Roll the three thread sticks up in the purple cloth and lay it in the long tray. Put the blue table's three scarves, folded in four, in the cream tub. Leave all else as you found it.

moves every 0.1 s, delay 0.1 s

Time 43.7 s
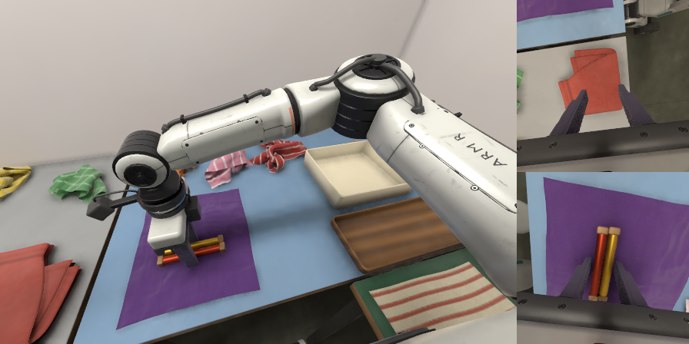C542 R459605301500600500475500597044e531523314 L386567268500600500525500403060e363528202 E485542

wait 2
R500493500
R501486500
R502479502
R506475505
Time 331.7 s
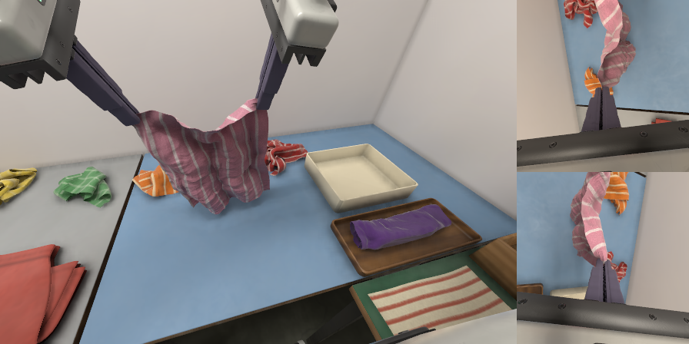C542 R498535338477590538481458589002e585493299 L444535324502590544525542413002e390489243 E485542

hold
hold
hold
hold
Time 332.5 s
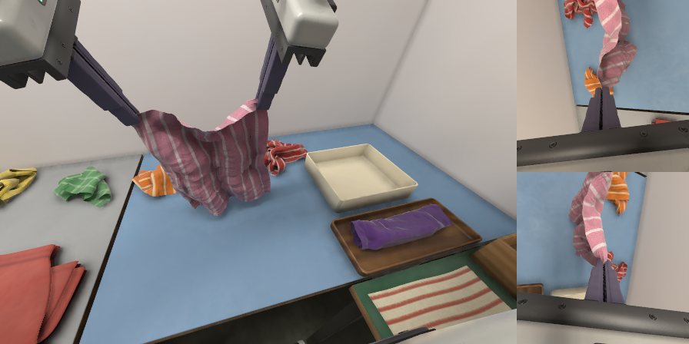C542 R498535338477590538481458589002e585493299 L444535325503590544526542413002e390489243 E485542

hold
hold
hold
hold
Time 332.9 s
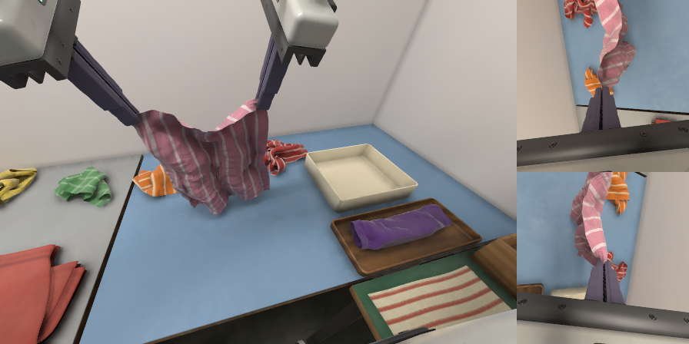C542 R498535338477590538481458589002e585493299 L444535325502590544526542413002e390489243 E485542

hold
hold
hold
hold
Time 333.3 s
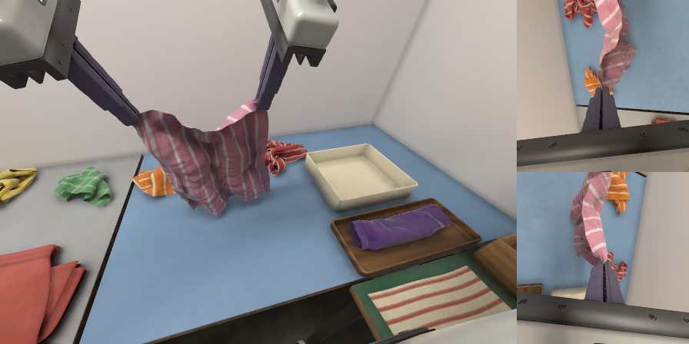C542 R498535338477590538481458589002e585493299 L444535325502590544526542413002e390489243 E485542

hold
hold
hold
hold
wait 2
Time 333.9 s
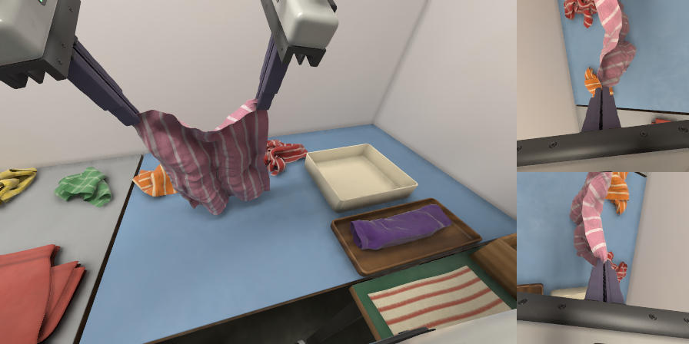C542 R498535338477590538481458589002e585493299 L444535325503590544526542413002e390489243 E485542

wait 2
R501499501 L499500501
R502499503 L497499501500501500500
R502499504 L496498502
R503499505 L495497503
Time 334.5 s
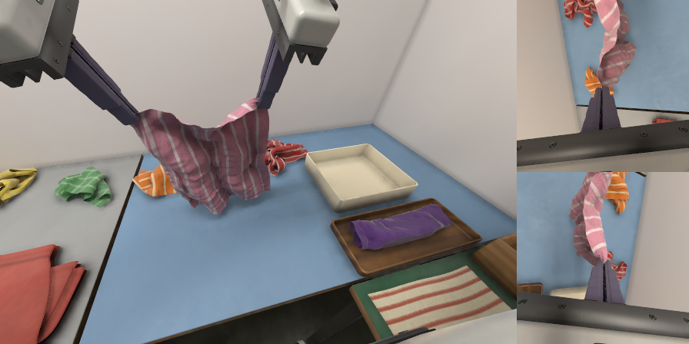C542 R498535339477590538481458589002e585493299 L443535325503590544525542413002e389489243 E485542

R504498506500499501500 L495497504501500500500
R503498506 L495498504
R502498504 L496498503
R501499503 L496499502
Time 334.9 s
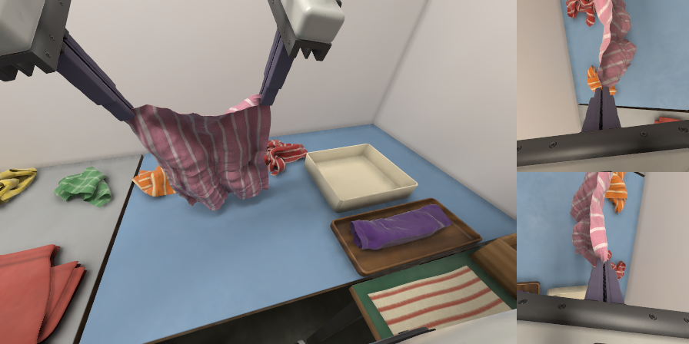C542 R500534342476590537480458589002e586495300 L440534327503590544525542413002e389490243 E485542

R501499501
hold
hold
R500500500
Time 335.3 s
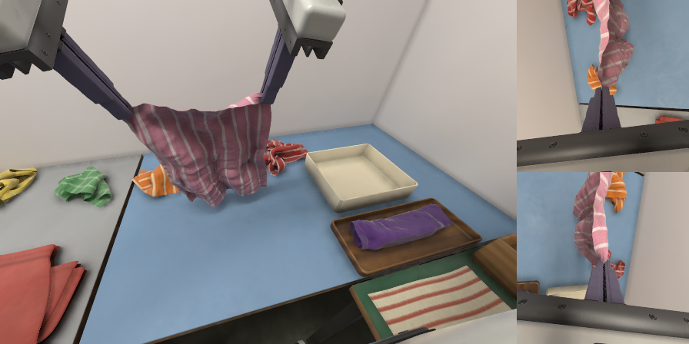C542 R500534342476590537480458589002e586495300 L440534327503590544525542413002e388490243 E485542

hold
hold
hold
hold
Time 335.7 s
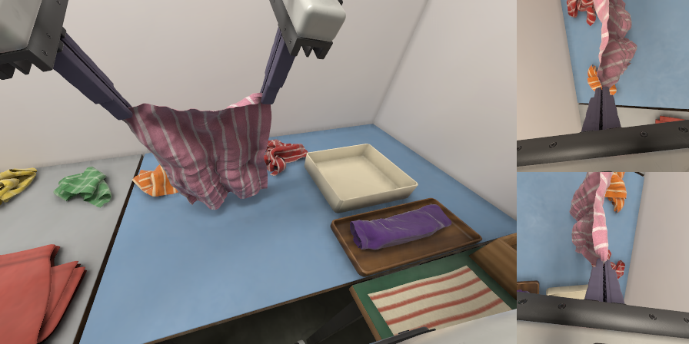C542 R500534342476590537480458589002e586495300 L440534327503590544525542413002e388490243 E485542

hold
hold
hold
hold
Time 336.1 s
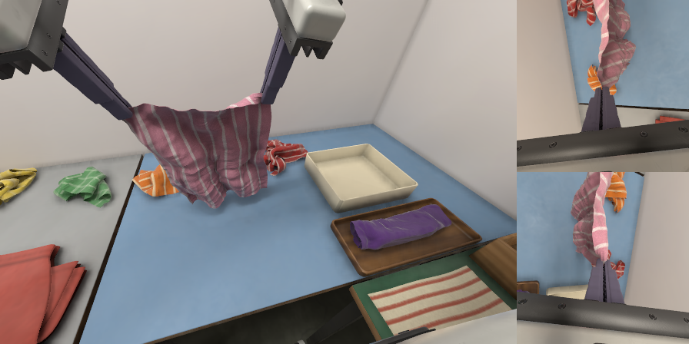C542 R500534342476590537480458589002e586495300 L440534327503590544525542413002e388490243 E485542

hold
hold
R502500495499500499500 L501499495499500500500
R503499490498500499500 L502499489497500500500
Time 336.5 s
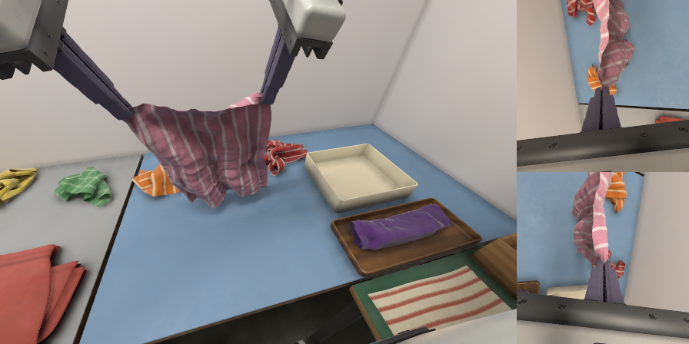C542 R500534341477590537480459589002e586495299 L440534326503590544525542413002e388490242 E485542

R505498483497500499500 L503498482496500499500
R507499478495500499500e505496494 L504498477495501499500
R509498472493500498500e505495493 L505498472493501499500
R510498469492499498500e505497494 L507498468492500498500
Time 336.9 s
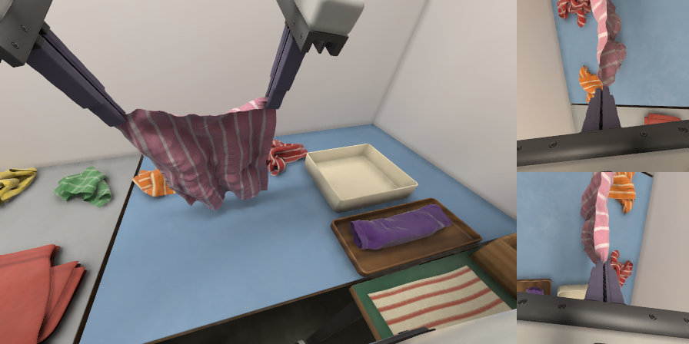C542 R503533333478592531480464591002e588494298 L442533318504592538525536410002e388489241 E485542

R510498468492499498500e505497494 L507498467492500498500
R509498468492500497500 L506498467492501499500
R509499468492500497500 L506499466491501499500e499496491
R509502468491499498500 L507501467491500498500e498497491
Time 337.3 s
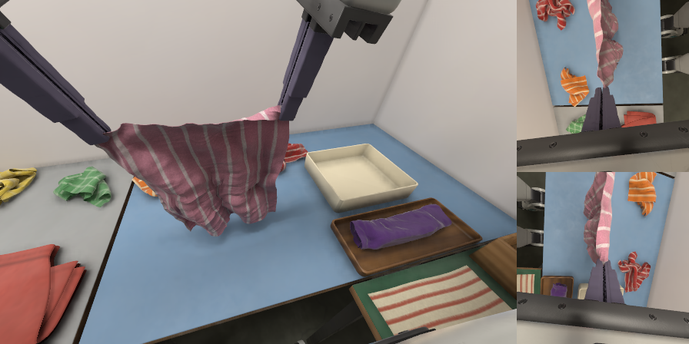C542 R508532317482596519478477595002e590492295 L445532301507596525525523406002e387487236 E485542

R509504467491499498500 L508503467491500498500e497500493
R509505468491500498500 L508505468491501498500e496501495
R509506468491499497500 L508506468491501498500e496501495
R508507469491499497500 L508507469491501498500e496502495
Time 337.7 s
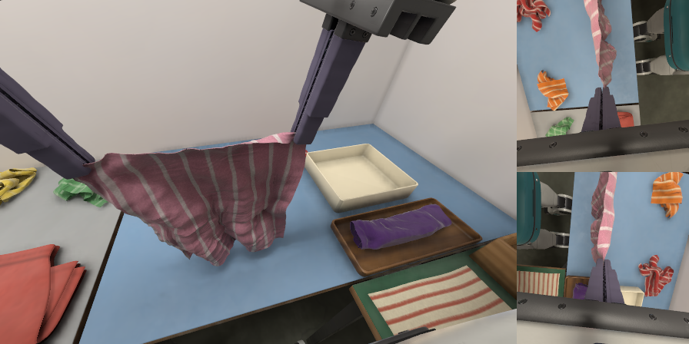C542 R512534303485599506476490597002e593492293 L449534287510599513525510404002e385488233 E485542

R506510476492500498500 L505511476492501498500
R503515485494500499500 L503515485494500498500
R500521498 L500521498496500499500
R498524510 L497524509
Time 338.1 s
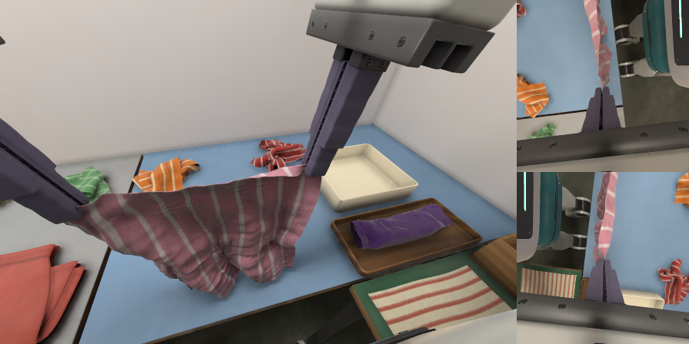C542 R513541296487599498476499597002e595495294 L450541280513599504525500403002e383490233 E485542

R496525517499499500500 L496525517
R496524520e498508508 L495524520
R495523521 L495523521
R494522522 L495522522e500506510
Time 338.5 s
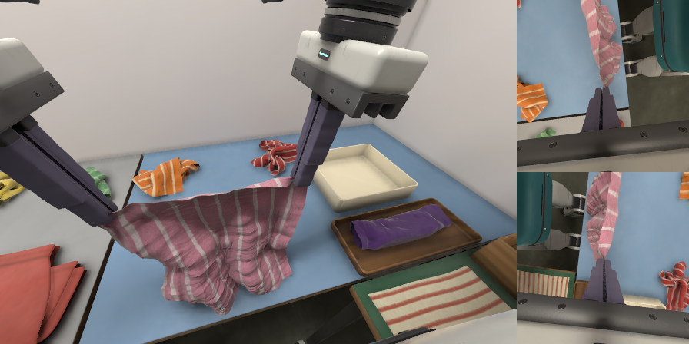C542 R512551303487599496475501597002e594498297 L448551287513599503524500403002e382494237 E485542

R494523522 L495522522e501506510
R495522522 L495522522e501508511
R495522522 L494522522
R495522521 L494522521
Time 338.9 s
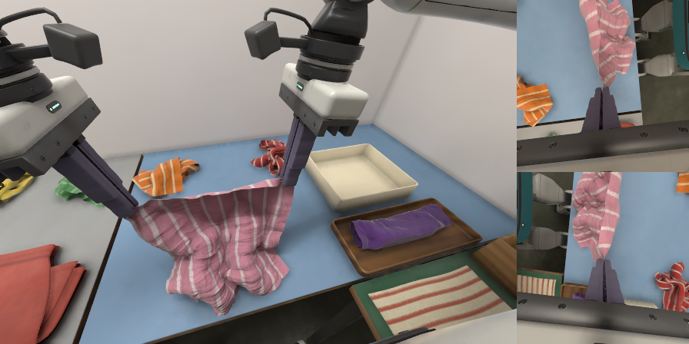C542 R509560313487599496475500597002e592502302 L446560297513599503524500403002e383496242 E485542

R495522521 L495523521
R494522522 L495523521
R495523522e491507508 L495522522
R495523521 L494522522
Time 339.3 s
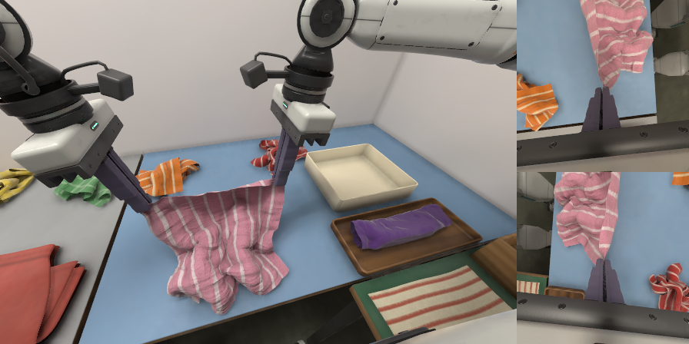C542 R507572324487599496475501597002e588508307 L443572307513599503524500403002e384502250 E485542

R495522521 L495522521
R495522522501501500500 L495522521
R495522522 L495522522
R494522521 L494522522e506509513
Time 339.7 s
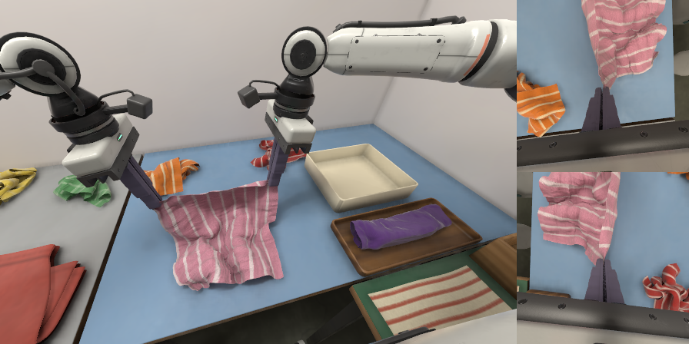C542 R504582333487599497475500597002e583513310 L441582317513599503524500403002e386508256 E485542

R494522522 L494522522e507509513
R494522522 L495522521e507511513
R495522522 L495522521
R495522521 L494522522
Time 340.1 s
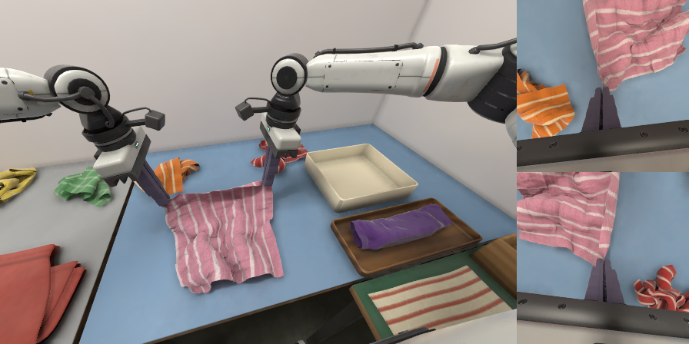C542 R502592343487599497475500597002e578518314 L438592327513599503524500403002e389512263 E485542

R495522522e487510506 L495522522
R495522522e485509506 L495522521
R495519519 L495520519
R496516516 L496517517
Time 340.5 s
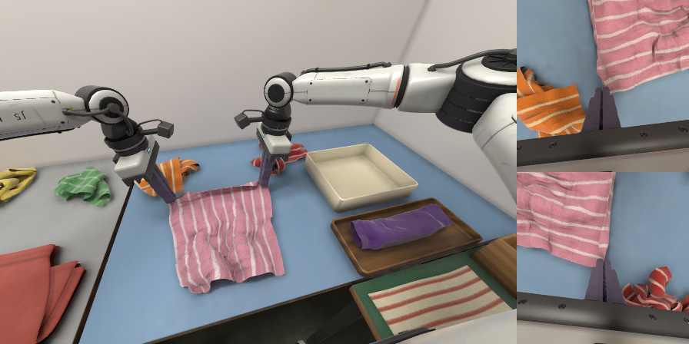C542 R499602352487599496475500597002e572523317 L436602336513599503524500403002e393519269 E485542

R496512513 L497512513
R497508509 L498508509
R499504504
L500500501
